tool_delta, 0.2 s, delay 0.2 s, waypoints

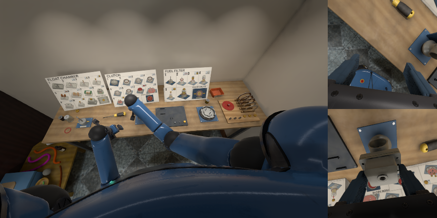R -191 704 449, -3 94 34, -100 0 -8, 68. L -325 690 258, -11 93 36, 80 -13 58, 94. Base. Camera 864, 0 84 54, 100 0 0

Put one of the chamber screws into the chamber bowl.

R493500481500499500496 L500501499500500500500 B500500500
